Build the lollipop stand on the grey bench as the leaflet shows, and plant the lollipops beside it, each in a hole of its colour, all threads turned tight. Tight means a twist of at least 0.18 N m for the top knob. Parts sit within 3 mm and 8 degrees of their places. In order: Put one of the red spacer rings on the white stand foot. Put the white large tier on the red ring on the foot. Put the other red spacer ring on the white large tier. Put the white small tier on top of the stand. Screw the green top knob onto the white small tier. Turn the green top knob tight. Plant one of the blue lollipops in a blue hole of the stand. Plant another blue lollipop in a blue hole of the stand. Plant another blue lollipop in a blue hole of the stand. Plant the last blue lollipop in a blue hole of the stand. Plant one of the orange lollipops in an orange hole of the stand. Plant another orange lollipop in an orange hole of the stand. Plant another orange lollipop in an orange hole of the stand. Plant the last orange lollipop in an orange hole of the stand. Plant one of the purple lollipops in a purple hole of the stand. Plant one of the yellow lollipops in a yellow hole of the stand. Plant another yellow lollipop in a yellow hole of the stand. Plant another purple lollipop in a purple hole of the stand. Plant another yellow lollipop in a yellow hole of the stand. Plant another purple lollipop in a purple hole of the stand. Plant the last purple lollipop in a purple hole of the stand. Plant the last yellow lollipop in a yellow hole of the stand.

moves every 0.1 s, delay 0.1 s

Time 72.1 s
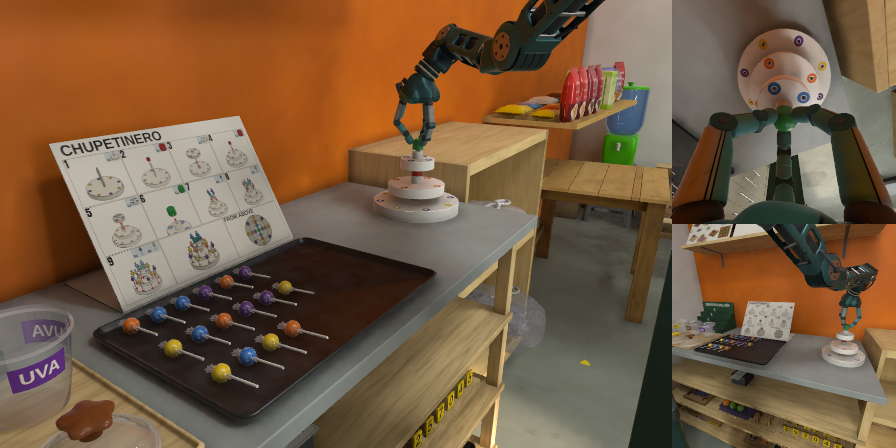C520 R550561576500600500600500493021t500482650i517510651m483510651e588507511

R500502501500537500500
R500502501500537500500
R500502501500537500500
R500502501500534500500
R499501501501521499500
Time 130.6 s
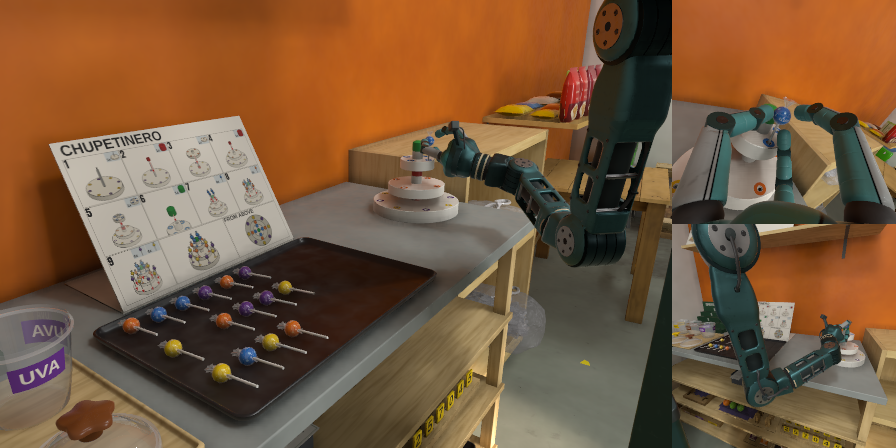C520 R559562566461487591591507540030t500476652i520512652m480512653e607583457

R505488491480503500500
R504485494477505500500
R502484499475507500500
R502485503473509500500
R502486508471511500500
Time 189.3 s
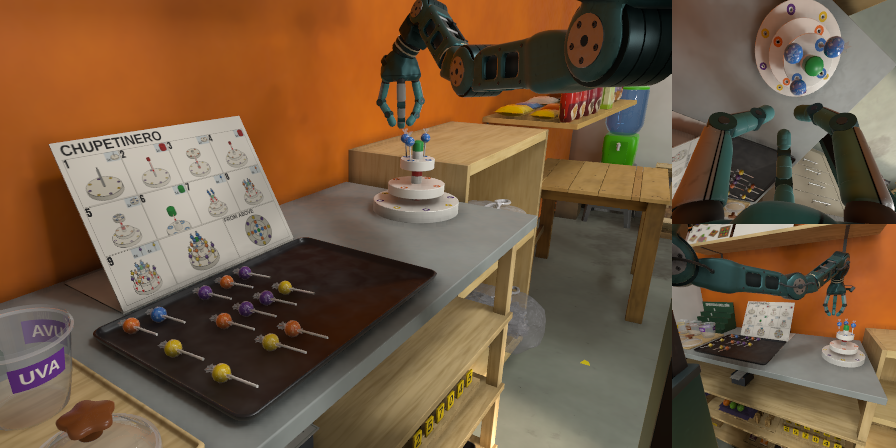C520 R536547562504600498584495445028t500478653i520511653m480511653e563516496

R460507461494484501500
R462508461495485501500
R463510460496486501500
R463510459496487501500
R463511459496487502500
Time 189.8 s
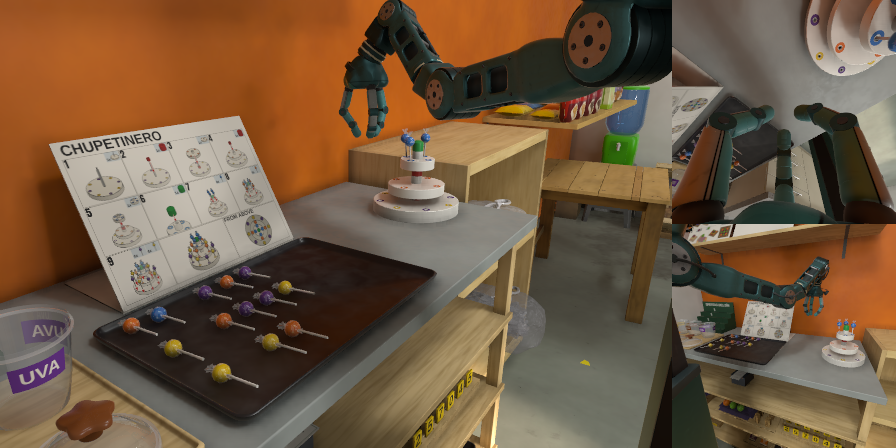C520 R514551541504600491596494472028t500478653i520511653m480511653e552526489

R464512459496487502500
R465512459496487502500
R466511459497488502500
R466511459498488502500
R465512458498488502500
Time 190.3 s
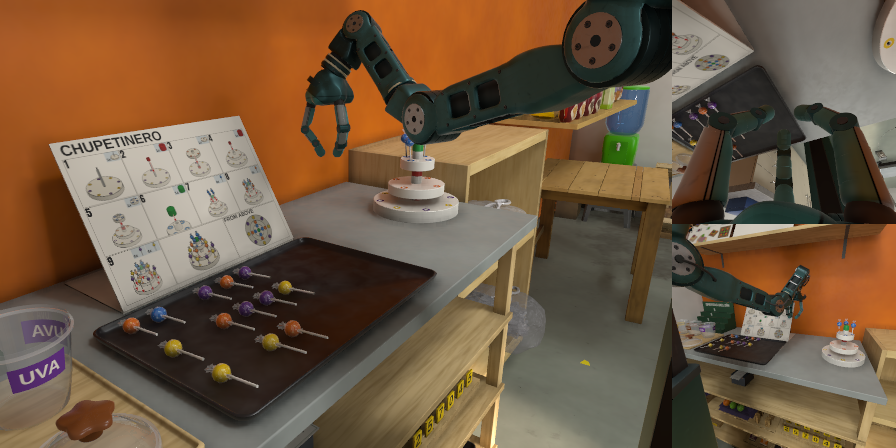C520 R495557518503599486600496496028t500478653i520511653m480511653e541535480

R465511458498488503500
R466511458498488503500
R467511458498488503500
R466510458498489504500
R466510457499489505500
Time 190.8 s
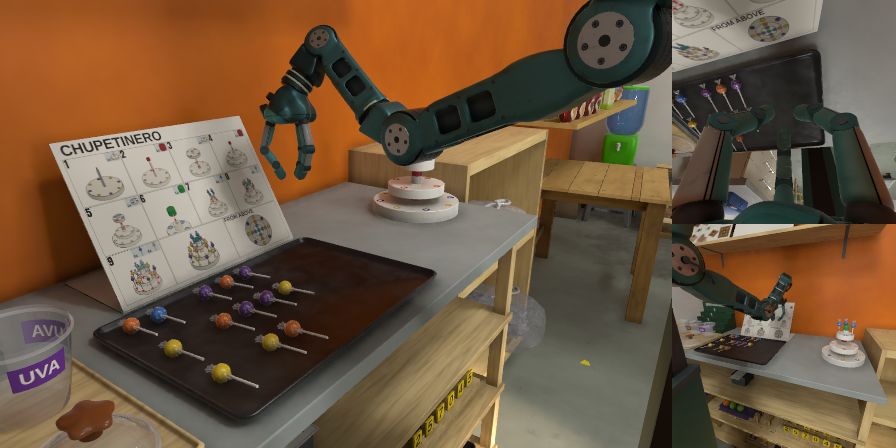C520 R476563495503599483598501519028t500478653i520511653m480511653e531541468

R467511457499489504500
R468510457499489505500
R468511456499489505500
R468512456500488505500
R469511456500489506500
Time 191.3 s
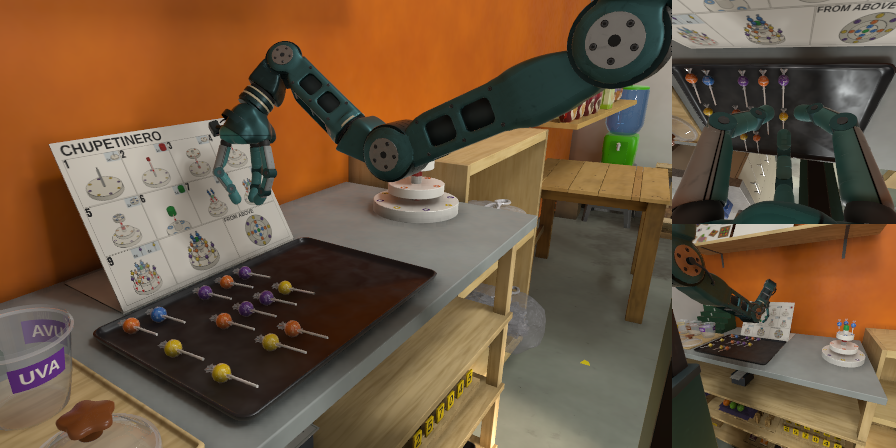C520 R458569472498598482592509539028t500478653i520511653m480511653e523544456

R470512456500489506500
R470514456500488506500
R471516456500488507500
R473518457501488507500
R475523458501486508500
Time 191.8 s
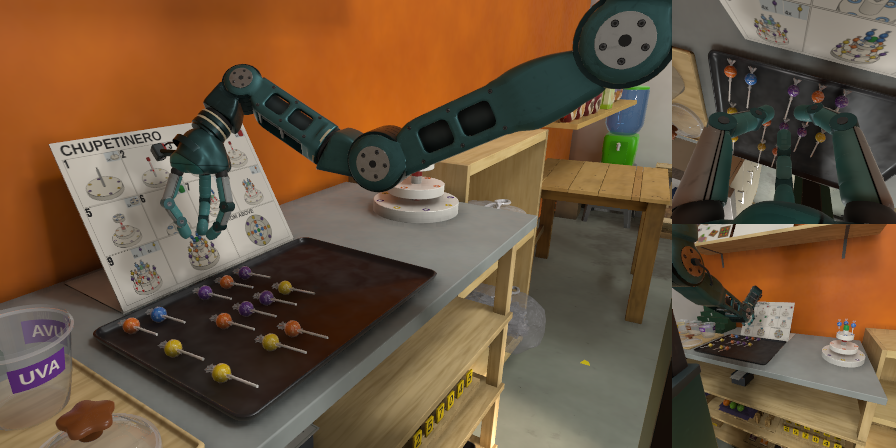C520 R442576448492598481579518559029t500478653i520511653m480511653e517545444

R477526462501486508500
R486524477501491505500
R495518493
R500512501
R501508501
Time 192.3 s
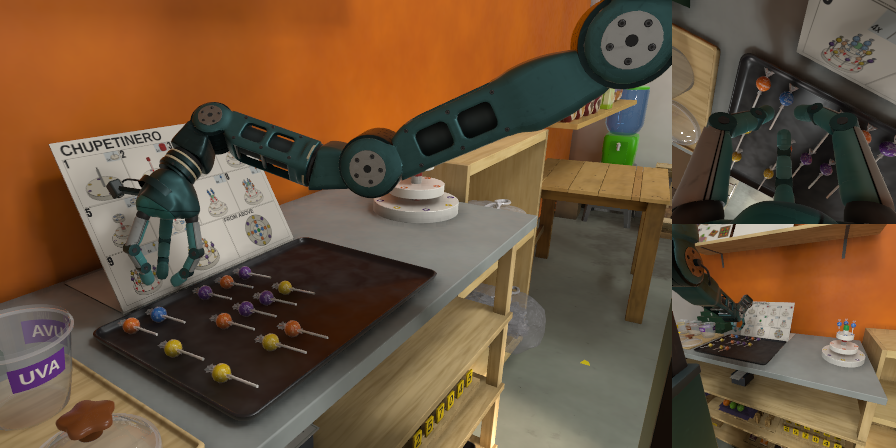C520 R432588432486597481565523572029t500478653i520511653m480511653e514545436

hold
R500502500
hold
hold
hold
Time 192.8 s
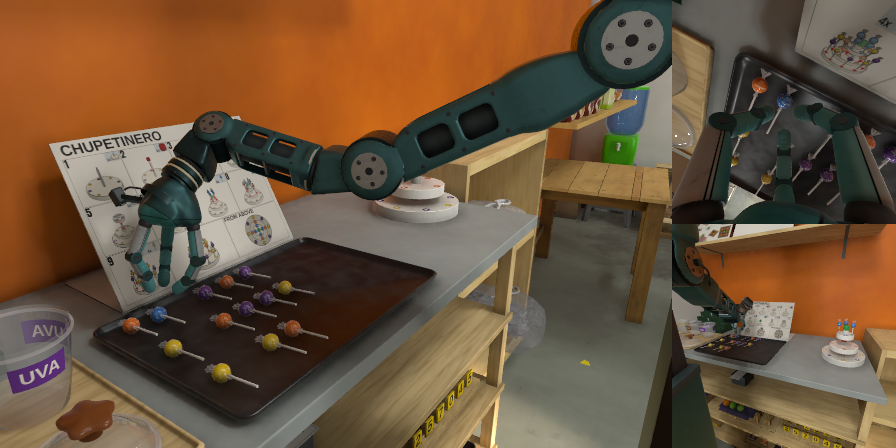C520 R432590432486597481565523572029t500478653i520511653m480511653e514545436

R497510498
R493521496500501501500
R493524495
R496521495500500500500
R498515497
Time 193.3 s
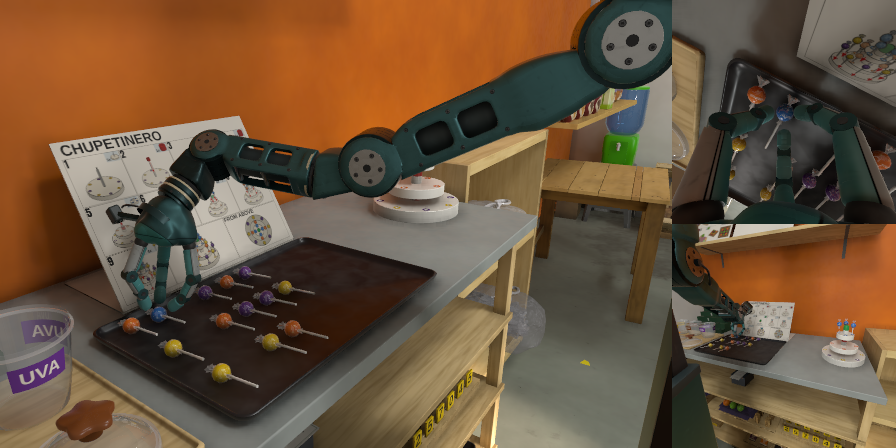C520 R430597431485597481566524572029t500478653i520511653m480511653e513544436

R499509499
R499503500
hold
hold
Rt500504500i497498500m503498500
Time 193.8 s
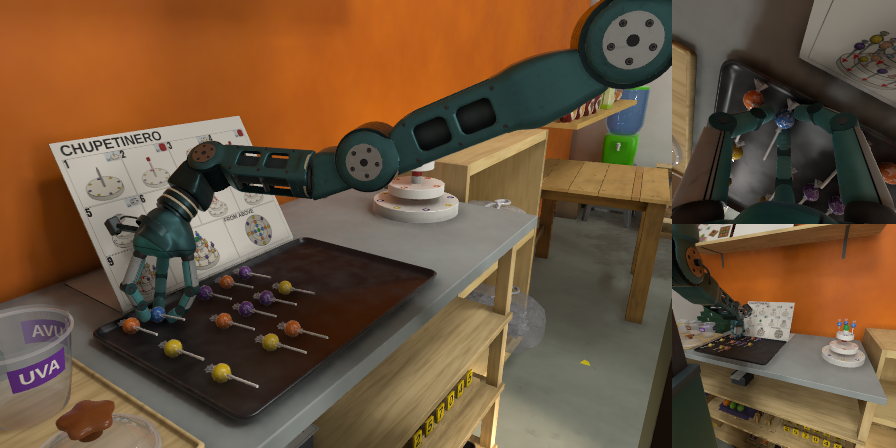C520 R430602430486597481565524572028t500478653i520511653m480511653e512542435

Rt500506500i495497500m505497500
R500500500t500506500m505497500
Rt500501500i495497500m506497500
Rt500503499i497498499m503498499
Rt500507497i493496496m506496496
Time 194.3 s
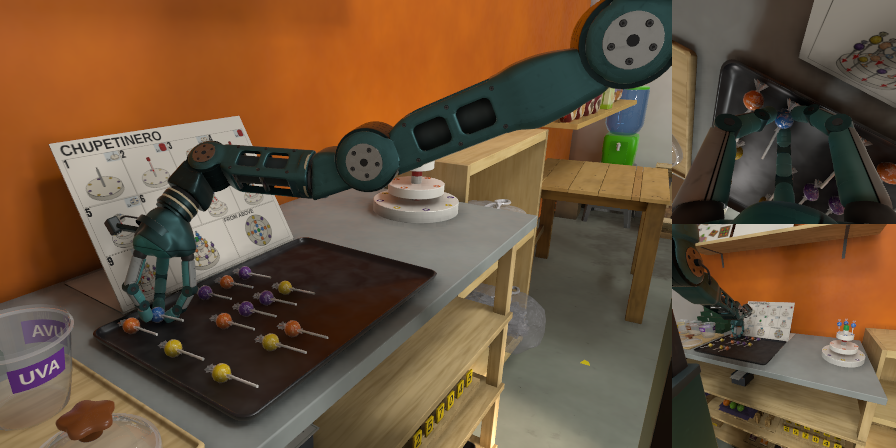C520 R429602430485597481565524572021t500481654i516509654m485509654e512542435

Rt500511495i490494494m510494494
Rt500511495i488493494m511494494
Rt500508496i492495496m507496496
hold
hold
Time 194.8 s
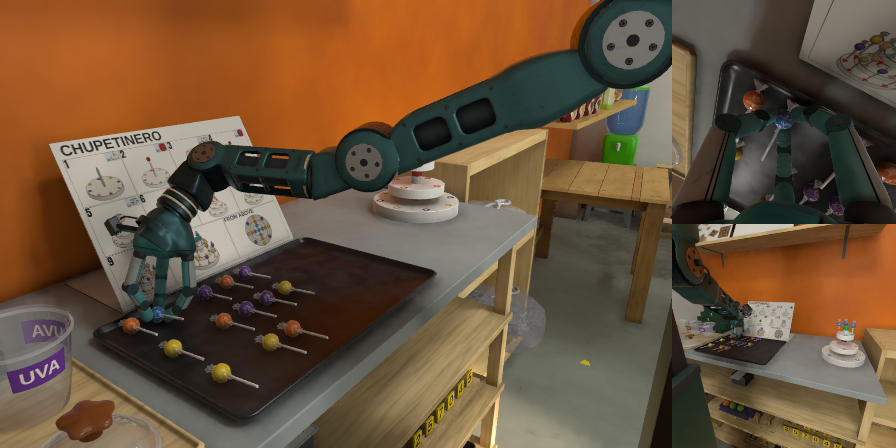C520 R429602430486597481565524572018t500482653i516509653m485508652e512542435

R501482502501500501500t500508497
R504466505502500502500
R511466514505501505500
R519474523509501508500t500509496i491494495m508495496
R526479531511502509500t500510495i490493494m509494495
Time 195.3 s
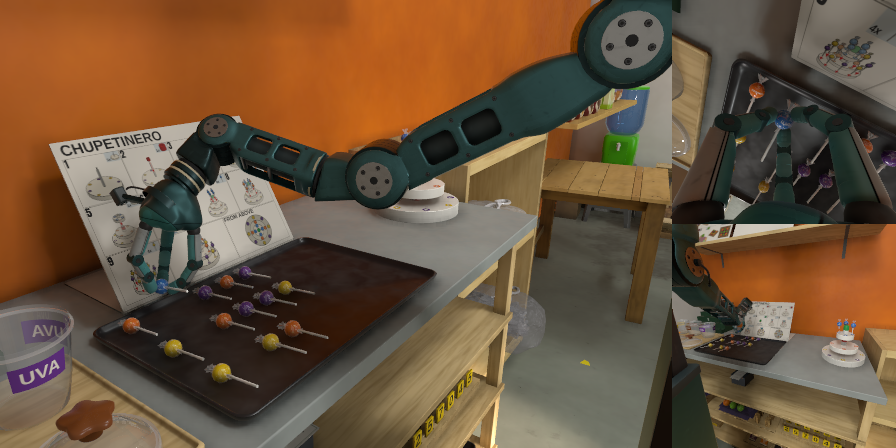C520 R432590435480597487565523573018t500482653i516509653m485509652e516548435

R530482537511503510500t500511495i489493494m510494495
R532484540511503510500i490493494
R533486541511503509500t500510496i490493494m510494495
R534488541511503509500i490492494
R534489541511503509500i490492494
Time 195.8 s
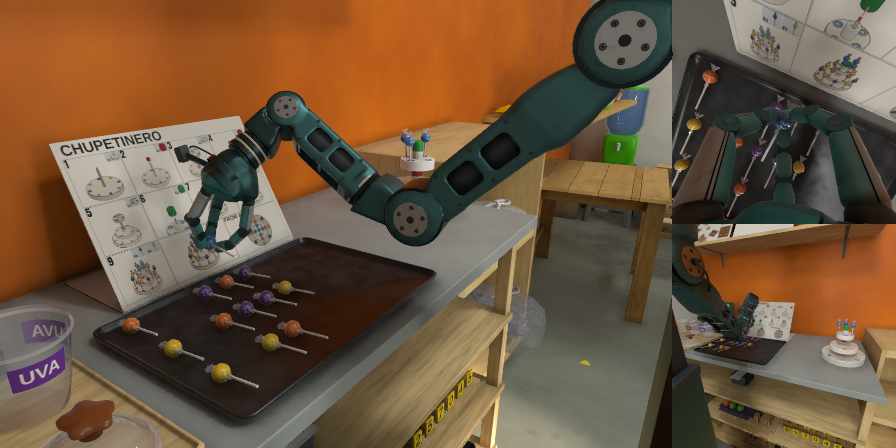C520 R448580455462592508564521574018t500482653i515509652m485508652e531564439

R534489542511503508500i490492494
R534490542511504508500i490492494m509494495
R534490541511504508500i490492494m509494495
R535490540511504507500i490492494m509494495
R536490539510505507500i490492495m509494496
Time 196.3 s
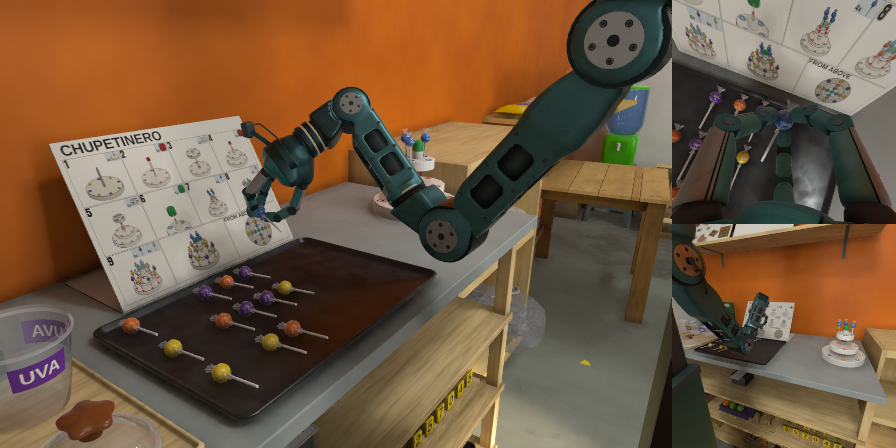C520 R467574478448581528566517573018t500482653i515509652m485508652e546573443

R535490539510505507500i490492495m509494496
R535489539511505507500i490492494m509493495
R536489538511505507500t500509496i492493495m508494496
R536489538511506507500t500508497i493494496m506495497
R537489538511507507500i494494497m506495497
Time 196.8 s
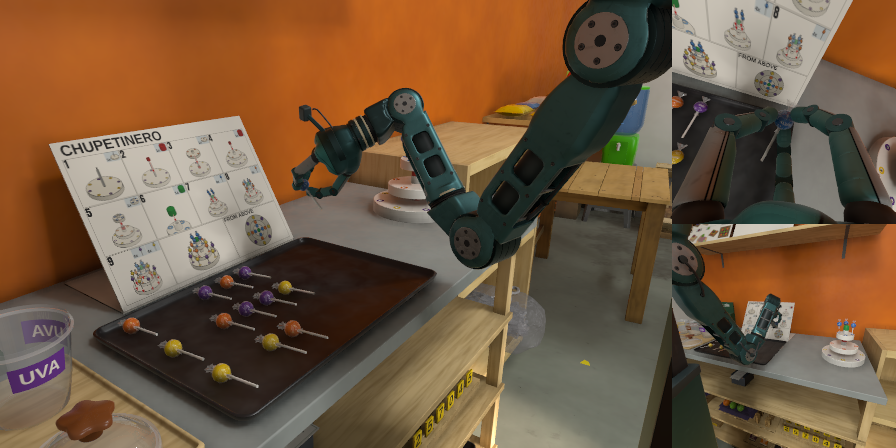C520 R486568500442566548571512570018t500482653i516509652m485508652e559578447

R537488537512506506500i493494496m506495497
R537488537512506506500t500508496i493493496m506495497
R536488537511507506500i493493496m506495497
R537488537511507506500i493493496m506495497
R537488537511507506500i493493496m506495497
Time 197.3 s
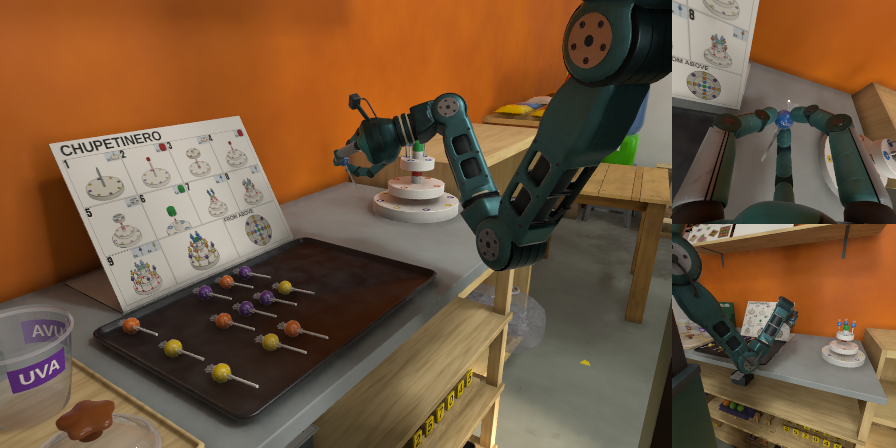C520 R506561521441546567577507563019t500482653i516509652m485509652e571580448

R537489537511508506500i493493496m506495497
R537489536511508506500i493493496m506495497
R538489536511507506500i493493496m506495497
R538490536512507506500i493493496m505495497
R539491536512508506500i493493496m505495497
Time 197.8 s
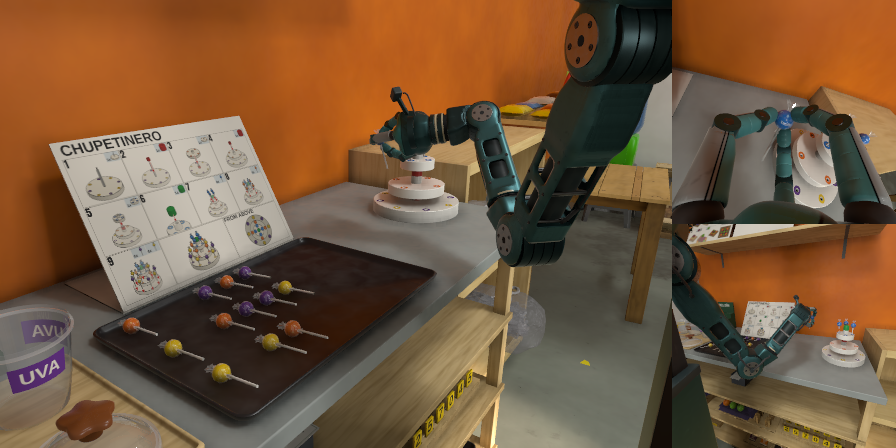C520 R527554541447524581584504554019t500482653i516509652m485509652e579580451

R539491536512508507500i493493496m505495497
R539492536512509507500i493493496m505495497
R539495535514510507500t500509496i493493496m506495497
R539499535515511508500t500510496i492492495m507494496
R533505531514510508500i491491495m508493496
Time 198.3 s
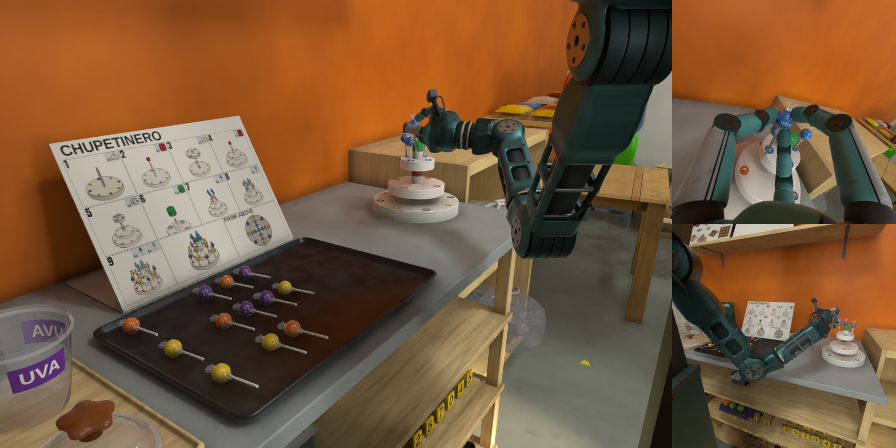C520 R548550561460497591591505540019t500482653i516509652m485509652e586579454

R523511522511509506500i492492495m507494496
R513513512507507503500i491491495m508493496
R505510504t500508497i494493497m505495498
R501505500501501500500i494493497m505495498
R500502499i494493496m505495497
